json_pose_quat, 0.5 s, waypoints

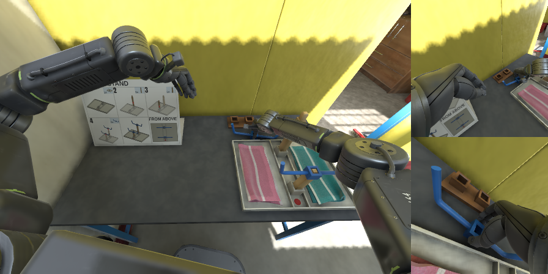R 677 -127 26, 0 0 -100, 100 2 0, 32, tips 13 15 105, 17 59 106, 4 59 105, -11 58 103, -23 61 92. L 523 132 326, 1 -43 -90, -100 -2 0, 0, tips 13 -37 105, 18 -45 106, 4 -42 105, -11 -42 102, -23 -44 92. Base. Camera 130 15 608, 63 12 -77, 19 -98 0
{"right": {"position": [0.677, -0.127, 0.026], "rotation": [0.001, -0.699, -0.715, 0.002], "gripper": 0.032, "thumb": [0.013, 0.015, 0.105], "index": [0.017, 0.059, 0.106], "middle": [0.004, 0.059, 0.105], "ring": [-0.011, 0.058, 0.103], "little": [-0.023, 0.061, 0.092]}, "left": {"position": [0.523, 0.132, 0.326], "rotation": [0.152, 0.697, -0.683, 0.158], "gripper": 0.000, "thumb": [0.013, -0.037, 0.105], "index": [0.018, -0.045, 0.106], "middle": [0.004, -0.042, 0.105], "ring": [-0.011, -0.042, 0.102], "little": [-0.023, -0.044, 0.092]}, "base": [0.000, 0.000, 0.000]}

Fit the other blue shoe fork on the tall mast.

{"right": {"rotation": [0.001, -0.697, -0.717, 0.002], "gripper": 0.014, "thumb": [0.014, 0.037, 0.100], "index": [0.018, 0.046, 0.103], "middle": [0.003, 0.054, 0.104], "ring": [-0.010, 0.056, 0.102], "little": [-0.023, 0.055, 0.092]}, "left": {"position": [0.523, 0.131, 0.327], "rotation": [0.152, 0.698, -0.682, 0.157], "thumb": [0.013, -0.041, 0.103], "index": [0.018, -0.043, 0.105], "middle": [0.004, -0.040, 0.105]}}
